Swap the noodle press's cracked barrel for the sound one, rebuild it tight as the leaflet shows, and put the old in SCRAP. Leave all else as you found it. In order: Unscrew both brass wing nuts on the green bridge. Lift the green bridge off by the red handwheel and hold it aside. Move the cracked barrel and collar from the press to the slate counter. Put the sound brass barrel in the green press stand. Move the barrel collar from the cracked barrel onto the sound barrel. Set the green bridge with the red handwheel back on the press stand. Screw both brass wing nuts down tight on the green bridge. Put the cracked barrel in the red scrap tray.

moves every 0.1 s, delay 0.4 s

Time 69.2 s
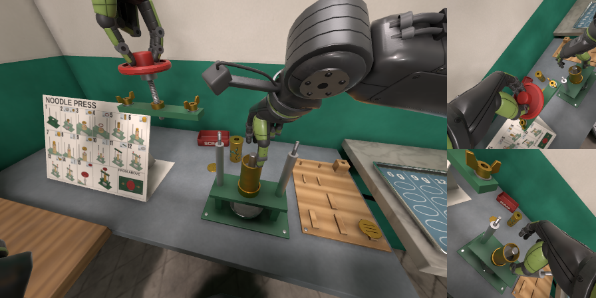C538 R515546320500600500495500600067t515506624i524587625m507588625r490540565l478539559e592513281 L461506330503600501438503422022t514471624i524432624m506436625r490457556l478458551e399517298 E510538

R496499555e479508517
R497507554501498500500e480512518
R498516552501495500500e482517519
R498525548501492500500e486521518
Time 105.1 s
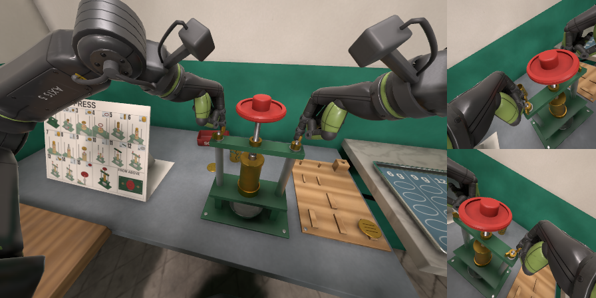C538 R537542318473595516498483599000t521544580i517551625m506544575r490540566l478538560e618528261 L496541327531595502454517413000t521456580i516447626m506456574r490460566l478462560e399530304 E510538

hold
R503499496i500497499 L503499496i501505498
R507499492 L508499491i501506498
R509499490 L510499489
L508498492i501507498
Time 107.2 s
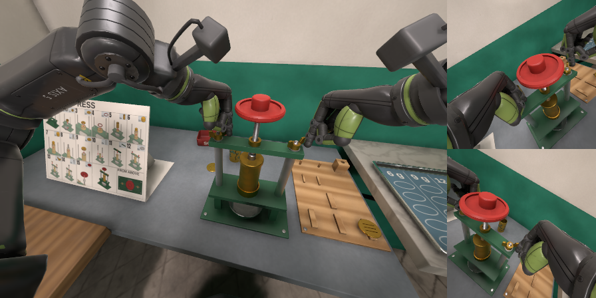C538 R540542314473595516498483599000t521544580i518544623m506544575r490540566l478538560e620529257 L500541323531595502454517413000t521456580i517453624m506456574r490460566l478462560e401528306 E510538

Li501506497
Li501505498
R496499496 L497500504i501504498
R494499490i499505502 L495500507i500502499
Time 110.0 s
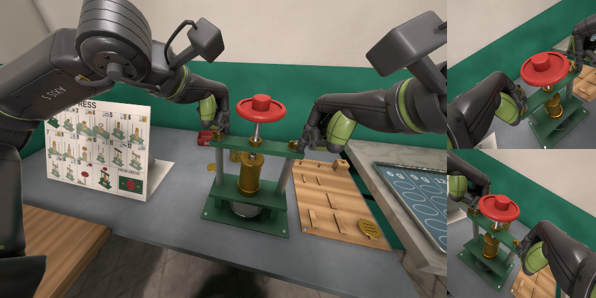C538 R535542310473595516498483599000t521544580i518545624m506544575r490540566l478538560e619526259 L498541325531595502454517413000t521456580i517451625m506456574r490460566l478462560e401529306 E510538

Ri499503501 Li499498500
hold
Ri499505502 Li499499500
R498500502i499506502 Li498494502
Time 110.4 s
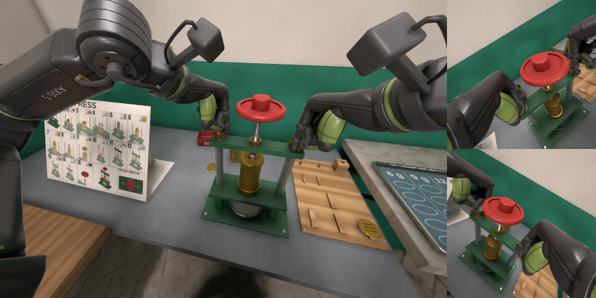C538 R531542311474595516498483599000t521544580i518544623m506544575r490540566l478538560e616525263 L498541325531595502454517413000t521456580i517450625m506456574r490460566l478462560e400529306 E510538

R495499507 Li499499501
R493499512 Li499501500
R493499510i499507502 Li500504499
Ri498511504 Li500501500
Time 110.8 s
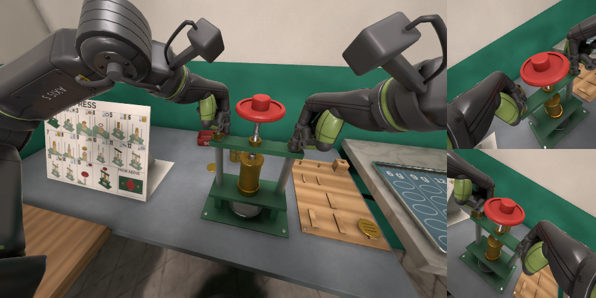C538 R531542311473595516498483599000t521544580i518544623m506544575r490540566l478538560e616525263 L498541325530595502454517413000t521456580i517449625m506456574r490460566l478462560e400529306 E510538

Li500503499
Ri498513504 Li500503499
R498500504i497514504
R499500507
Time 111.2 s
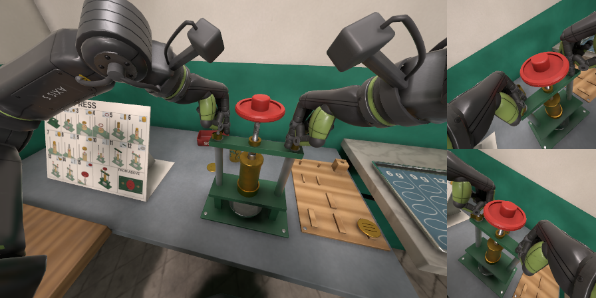C538 R529542314473595516498483599000t521543581i518542622m506544575r490540566l478538560e614524265 L498541325530595502454517413000t521456580i517450625m506456574r490460566l478462560e400529306 E510538

R499500510i497514504
R499500509i497515505 Li500499500
Ri497517505
hold
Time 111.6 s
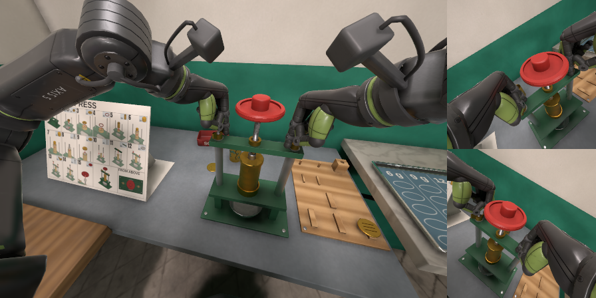C538 R529542314473595516497483598000t521543581i518543623m506544575r490540566l478538560e614525266 L498541325530595502454517413000t521456580i517453624m506456574r490460566l478462560e400529306 E510538

Ri497518506
Ri497519506 Li500498501
R500501508i496520506
R501501509i496521506
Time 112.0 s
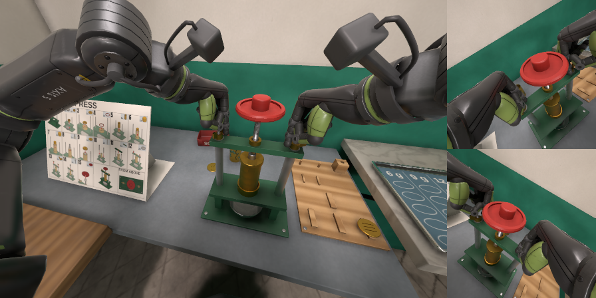C538 R529541315473595516497483598000t521544580i519540621m506544575r490540566l478538560e614525266 L498541325531595502454517413000t521456580i518454624m506456574r490460566l478462560e400529307 E510538

Ri496524507
Ri495527508
Ri495529509
Ri495530509
Ri495530508
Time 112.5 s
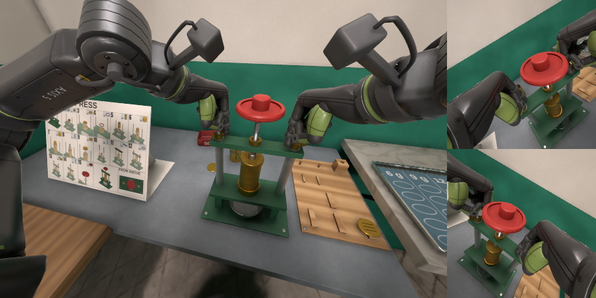C538 R530541316473595516497483598000t521544580i519537619m506544575r490540566l478538560e614525266 L498541325531595503454517413000t521456580i518452625m506456574r490460566l478462560e401529307 E510538

Ri495530507 L500499503
R499499504i495530507 L500491504
R497496501i495531506e499493498 L499484504
R497487501i495532505 L490483501
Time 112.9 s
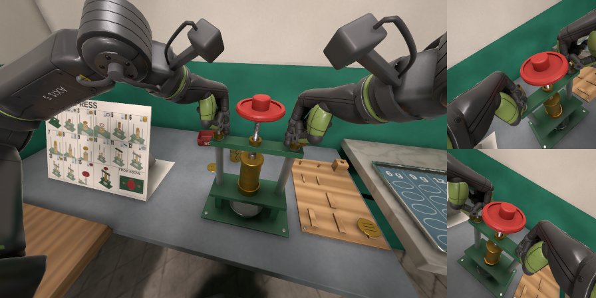C538 R530541315473595516497483598000t521544580i518541622m506544575r490540566l478538560e614525267 L498541325531595503454517413000t521456580i518452625m506456574r490460566l478462560e401529307 E510538

R501479502i496528504 L480485496
R514480501i496526503 L476490494
R526488496i499508501 L480495494
R527494493i502489499 L489497496500500500500
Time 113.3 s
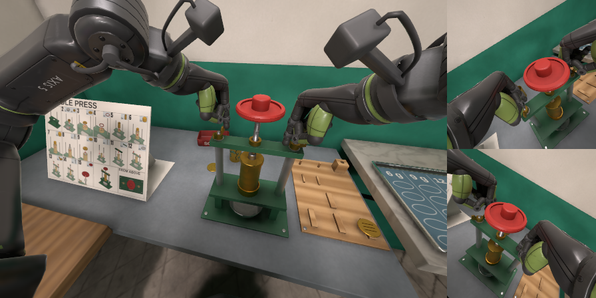C538 R528539314473595515497483599000t521544580i516552626m506544575r490540566l478538560e614523265 L496535325531595502454517413000t521456580i518452625m506456574r490460566l478462560e401527305 E510538

R521496494i502484498
R510498496i502485497 L500499499
R503499499
Ri501494498
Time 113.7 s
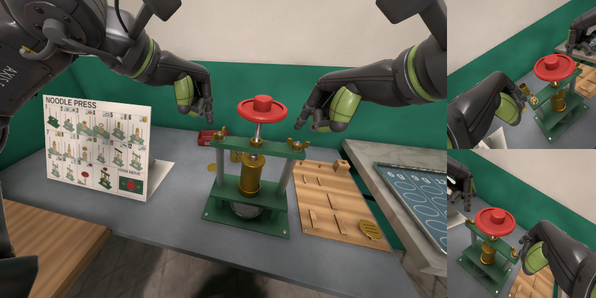C538 R537534312473595516498483598000t521544580i515567628m506544575r490540566l478538560e618524259 L489533323531595503455517413000t521456580i518452625m506456574r490460566l478462560e394528301 E510538

hold
Ri500501501
Ri500502501
hold
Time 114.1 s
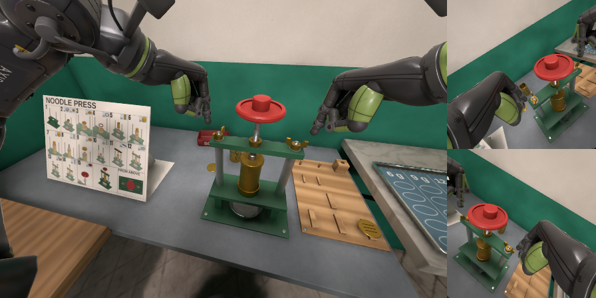C538 R540534312473595516498483599000t521544580i517546624m506544575r490540566l478538560e619526257 L489533323531595502455517413000t521456580i518452625m506456574r490460566l478462560e394528301 E510538

hold
L506501497e503495500
L513503495
R500499499 L520505493
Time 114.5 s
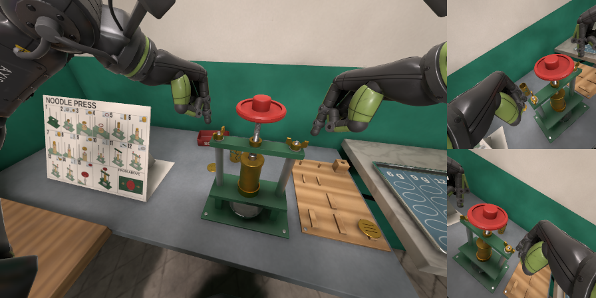C538 R540534312473595516498483599000t521544580i518548625m506544575r490540566l478538560e619526257 L489533323531595502455517413000t521456580i518452625m506456574r490460566l478462560e394528301 E510538

L523507492
L518510494
L510512497
L504512498
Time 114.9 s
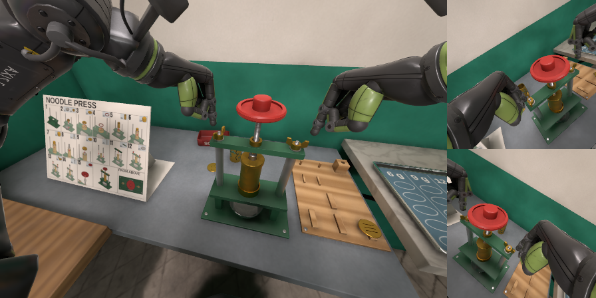C538 R540533312473595516498483599000t521544580i518548625m506544575r490540566l478538560e619526257 L495535320531595502454517413000t521456580i518452625m506456574r490460566l478462560e398526302 E510538

L499511499
L494506496
L489502494
L486499497
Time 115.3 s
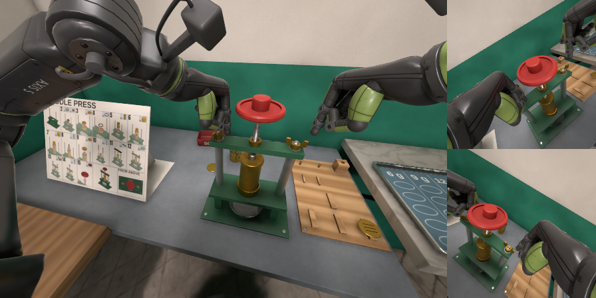C538 R539534312473595516498483599000t521544580i518548625m506544575r490540566l478538560e619526257 L499539319531595502455517413000t521456580i518452625m506456574r490460566l478462560e401526305 E510538

L485499500
L490499501
hold
hold
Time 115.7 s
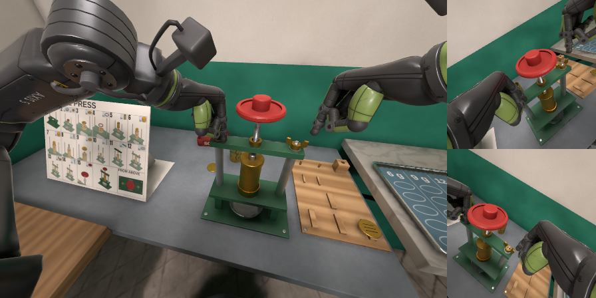C538 R540533312473595516498483599000t521544580i518548625m506544575r490540566l478538560e619526257 L494541318531595503455517413000t521456580i518452625m506456574r490460566l478462560e397528303 E510538

hold
L495499502i499501500
L492500504
L493500504500499500500
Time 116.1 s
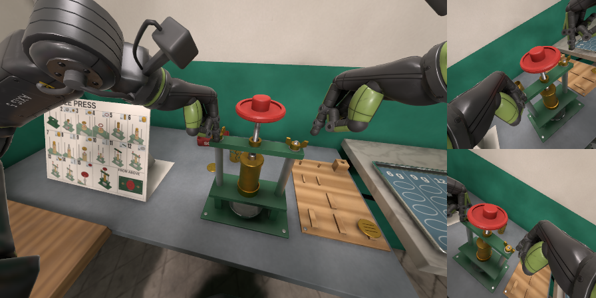C538 R539534312473595516498483599000t521544580i518548625m506544575r490540566l478538560e619526257 L493541318531595502454517413000t521456580i518452625m506456574r490460566l478462560e395529302 E510538

Li499500500
hold
Li499498501
Li499497501
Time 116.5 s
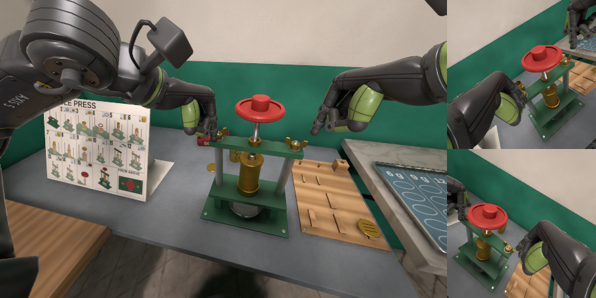C538 R539533312473595516498483598000t521544580i518548625m506544575r490540566l478538560e619526258 L492541319531595503455517413000t521456580i518454624m506456574r490460566l478462560e394530301 E510538

L496500503i499496501
L495500505
L495500505i499496501
hold
hold
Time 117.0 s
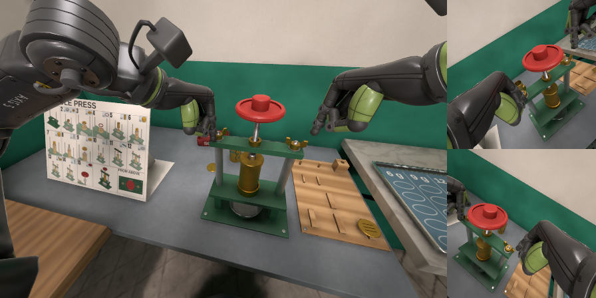C538 R539533312473595516498483598000t521544580i518548625m506544575r490540566l478538560e619526258 L491541319531595503455517413000t521456580i518454624m506456574r490460566l478462560e394530301 E510538

hold
L496499504
L495499506
Li498494502
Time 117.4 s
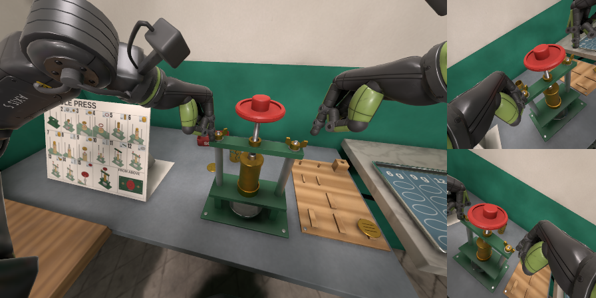C538 R539533312473595516498483598000t521544580i518548625m506544575r490540566l478538560e619526258 L491541320531595503455517413000t521456580i518455623m506456574r490460566l478462560e393530301 E510538

hold
hold
Li498492503
Li498490503
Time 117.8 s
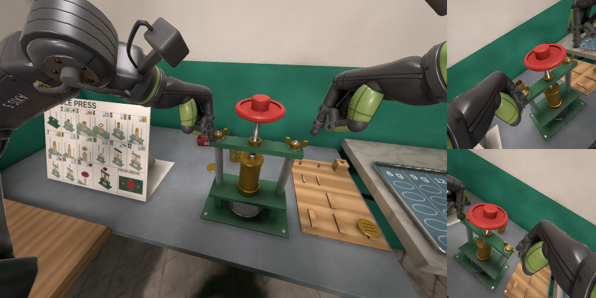C538 R539533312473595516498483598000t521544580i518548625m506544575r490540566l478538560e619526258 L490541321531595503455517413000t521456580i518456623m506456574r490460566l478462560e393531301 E510538

L500499500
L502495496
L502486497i498491502
L500478500
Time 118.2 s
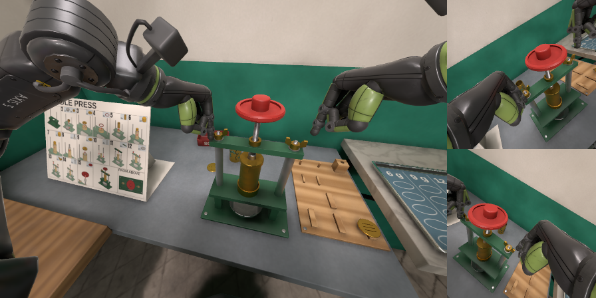C538 R539533312473595516498483598000t521544580i518548625m506544575r490540566l478538560e619526258 L490541321531595503455517413000t521456580i518455624m506456574r490460566l478462560e393531301 E510538

L495480507
L492488511i500501500e496498496
L494495508i500503499
hold
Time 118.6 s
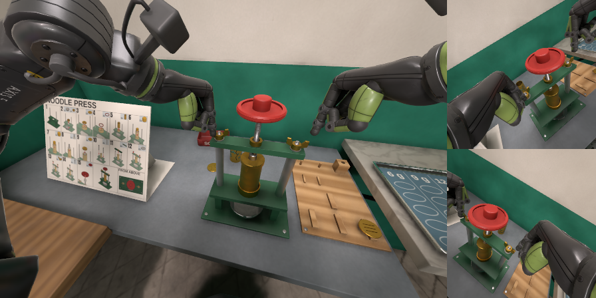C538 R540534312473595516498483599000t521544580i518548625m506544575r490540566l478538560e619526257 L490535320531595503455517412000t521456580i517449625m506456574r490460566l478462560e395528301 E510538

L500500500
hold
hold
hold
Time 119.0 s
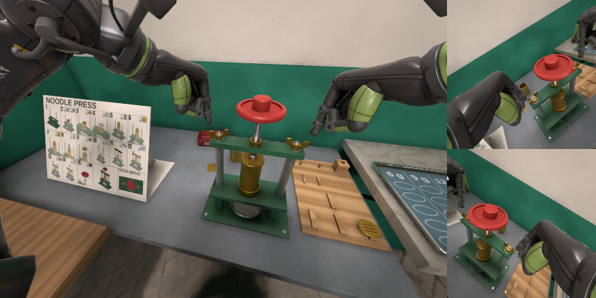C538 R540534312473595516498483599000t521544580i518548625m506544575r490540566l478538560e619526257 L489533322531595503455517412000t521456580i517452625m506456574r490460566l478462560e394527300 E510538

hold
Lt500500502i500497501m500500501
Lt499501515i499483504m499499511
Lt497517537i501467505m499491532
Lt495545540i504455500m499462546l501500500
Lt495551526i506461496m501441537
Lt497538507i503478496m501448517l501499500
Lt499519498i504485496
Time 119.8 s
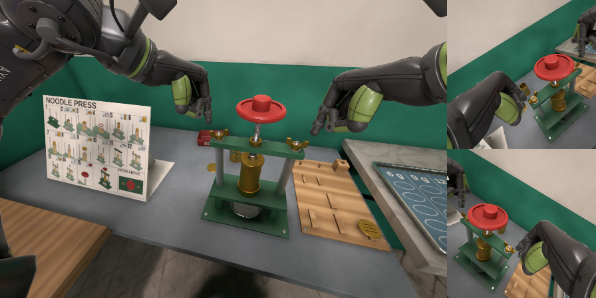C538 R540534312473595516498483599000t521544580i518548625m506544575r490540566l478538560e619526257 L489533323531595503455517412000t520458598i516435628m505456588r490460566l478462560e394527300 E510538

hold
Lm500497500
hold
hold
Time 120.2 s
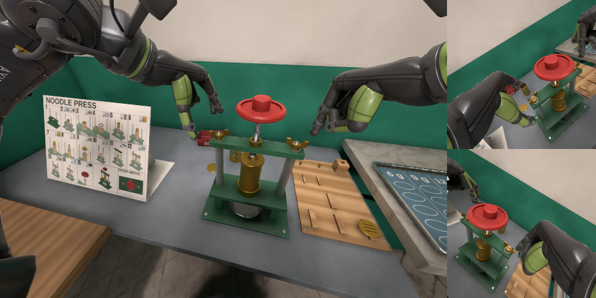C538 R540534312473595516498483599000t521544580i518548625m506544575r490540566l478538560e619526257 L489533323531595503455517412091t515507624i521403627m506399626r490460566l478461560e394527300 E510538

R505497494499500498500 L502499509500499503500t500496501i500501500m500503500
R510494487498500496500 L505499521499497506500t500482502i500511500m500512500
R516491479496500494500 L509499535498495509500m500512500
R521488473495500492500 L511500545498493512500i500507499m500512500
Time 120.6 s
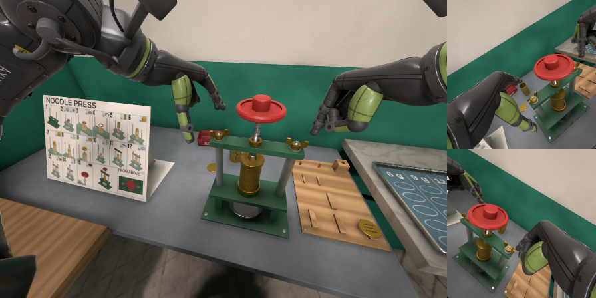C538 R540534312473595516498483599000t521544580i518548625m506544575r490540566l478538560e619526257 L489533323531595503455517412096t515512623i524397625m506393625r490460566l479461560e394527300 E510538

R524487470494500491500 L512503551498492514500m500505500
R525487469494500490500 L513506552499492514500i500504500m500505500
R524487470494500490500 L515515548499492511500t500496500i500501500m500501500
R522488472495500491500e502493484 L517525543499491508500t500485499i500506500m500506499r500500498l500500498
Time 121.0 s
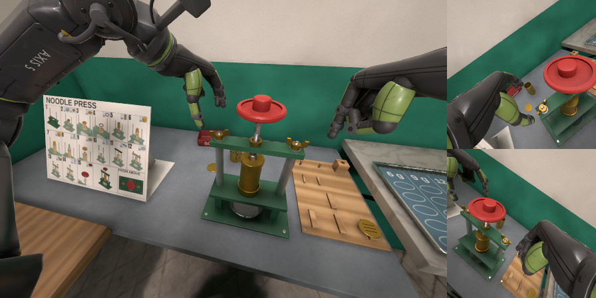C538 R546530303482598511497488599000t521544580i518548625m506544575r490540566l478538560e621524253 L492533337518598501460509409073t515495625i524408626m506406625r490460566l479461560e405523306 E510538

R516490478496500493500e501492483 L519535537500492504500t500495500i500503500m500503500r500500499l500500499
R510493485497500495500e500492486 L520540530501493501500t501485499i500511500m500511499r500499498l500500498
R504496492 L519543527501493500500t500509500i500499500m500500501r500500501l501500501
R500498497499500499500 L519543526501493500500
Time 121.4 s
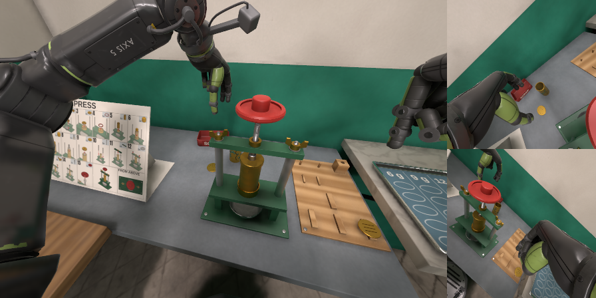C538 R558525290495600503496497600000t521544580i518548625m506544575r490540566l478538560e622521246 L498540358501600499470499404063t515489625i524411626m506411625r490460566l479461560e422521313 E510538

L517543523501494500500
L514540519501495500500
L508532511
L503523503
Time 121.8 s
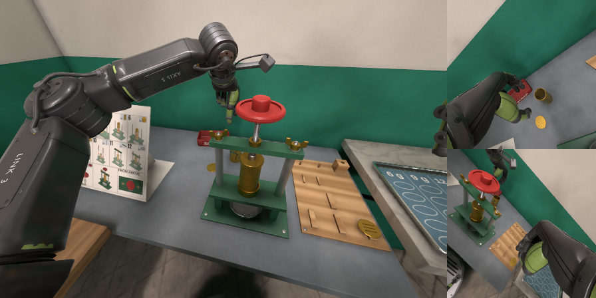C538 R561524286500600500496500600000t521544580i518548625m506544575r490540566l478538560e622519242 L507558370500600499481499402059t515489625i524414626m506415626r490460566l479461559e432528319 E510538

L499511499501500499500
hold
R499499499
hold
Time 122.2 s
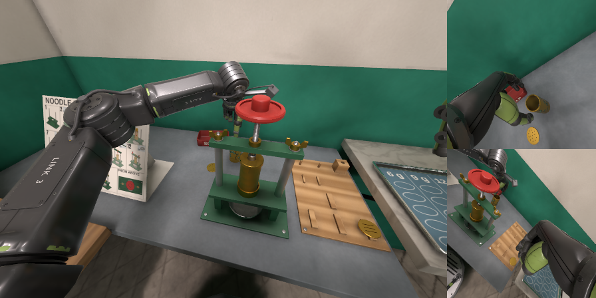C538 R561524286500600500496500600000t521544580i518548625m506544575r490540566l478538560e621519242 L511574376500600499485499401065t515493624i524413626m506413626r490460566l479461560e437535321 E510538

hold
hold
L499499499
hold
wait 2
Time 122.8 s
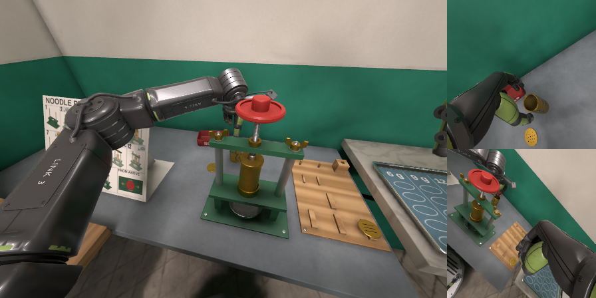C538 R561524286500600500496500600000t521544580i518548625m506544575r490540566l478538560e622519242 L511574376500600500485500401065t515493624i524413626m506413626r490460566l479461560e436536321 E510538

hold
R498499498 L498499499
hold
R498498498
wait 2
L498507501
L498516502
L498524502
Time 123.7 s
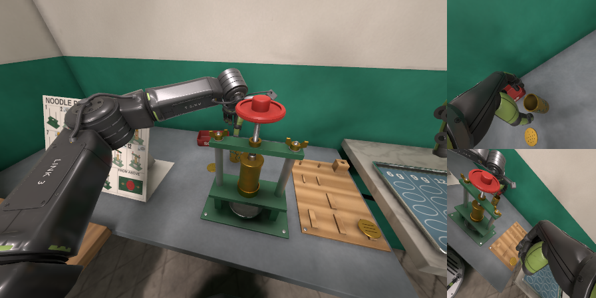C538 R561523286500600500496500600000t521544580i518548625m506544575r490540566l478538560e621519242 L511574376500600500485500401065t515493624i524413626m506413626r490460566l479461560e436536321 E510538

L498525502
L498523500
L498517499
L499509499
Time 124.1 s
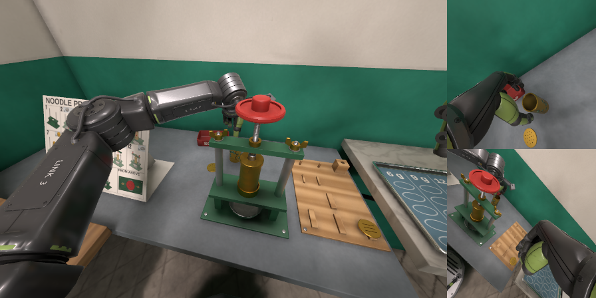C538 R561523286500600500496500600000t521544580i518548625m506544575r490540566l478538560e621519242 L510580377500600500485500401065t515493624i524413626m506413626r490460566l479461560e436539322 E510538

hold
hold
Lt500494500i500504500m500505500
L499499499
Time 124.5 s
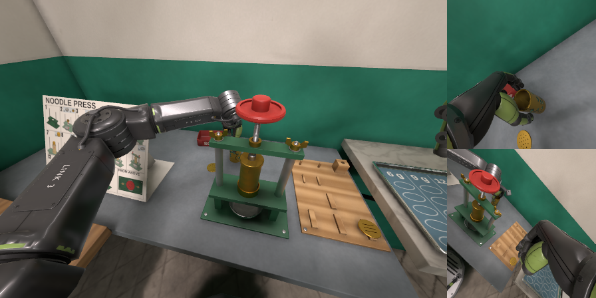C538 R561523286500600500496500600000t521544580i518548625m506544575r490540566l478538560e621519242 L510588377500600500485500401065t515493624i524413626m506413626r490460566l479461560e435543322 E510538

Li500504500m500505500
Lt500496500i500504500m500505500
Lt500501500i500505500m500506500
Li500505500m500506500
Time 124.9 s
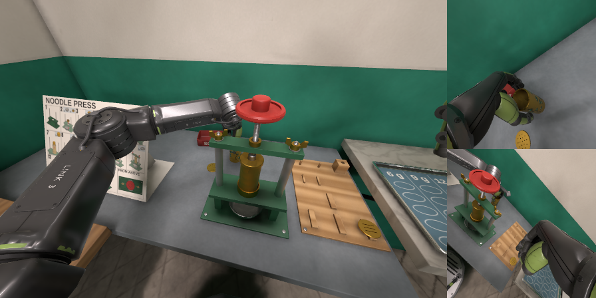C538 R561523286500600500496500600000t521544580i518548625m506544575r490540566l478538560e621519242 L510588377500600500485500401058t515489624i524416626m506417626r490460566l479461560e435543322 E510538

Li500505500m500506500
Li500505500m500506500
Li500505500m500506500
Li500506500m500506500
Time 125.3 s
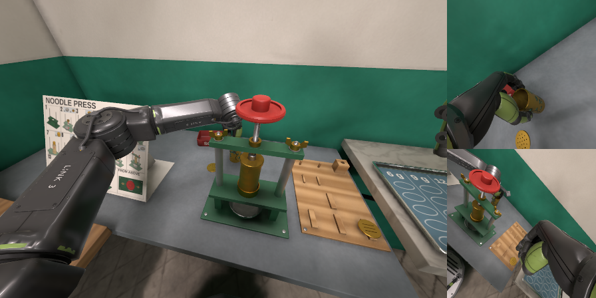C538 R561523286500600500496500600000t521544580i518548625m506544575r490540566l478538560e621519242 L510589377500600500485500401051t515489624i524422626m506424626r490460566l479461560e435543322 E510538

Li500506500m500501499
Lt500495500i500502500m500503499
Lt501485499i499504499m500506498r500499498l500500498
Lt501476497i499509498m500511497r500500497
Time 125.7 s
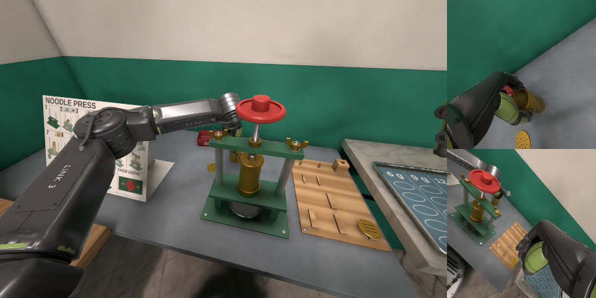C538 R561523286500600500496500600000t521544580i518548625m506544575r490540566l478538560e621519242 L510588377500600500485500401046t515490624i524428626m506430626r490460566l479461560e435543322 E510538

Lt501475496i499511497m500512496r500500497l501500497
Lt501474496i499513497m500514496r500500497
Lt501478496i499511497m500512496r500500497l501500498
Lt501482497i499509498m500510497r500500497l500500498
Lt501481497r500500497l500500498
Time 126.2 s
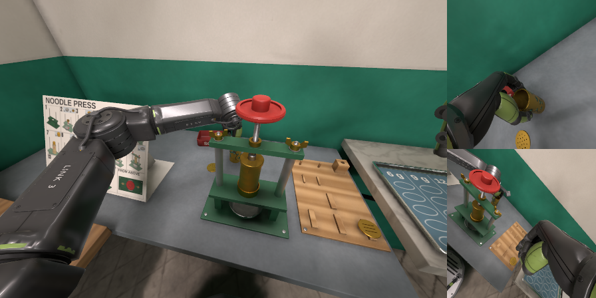C538 R561523286500600500496500600000t521544580i518548625m506544575r490540566l478538560e621519242 L510589377500600500485500401043t515487624i524428626m506431626r490460563l479461557e435543322 E510538

L499497499l500500498
L499489499r500499497l500499498
L498479501
L496465504500498500500t502478497i498510498m500511496l500499498
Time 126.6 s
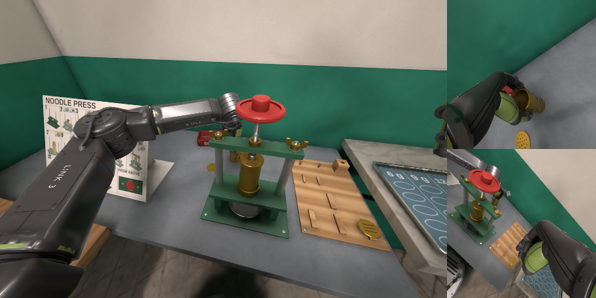C538 R561523286500600500496500600000t521544580i518548625m506544575r490540566l478538560e621519242 L510589377500600500485500401043t515488624i524429625m506431626r490460560l479461555e435543322 E510538

L491458509500495500500t502476496i498511498m500512496r500499499
L484466517500490500500t502474495i498512497m499513495l500499499
L476481525500485500500r499499499l500499499
L473493529500483500500r499499499
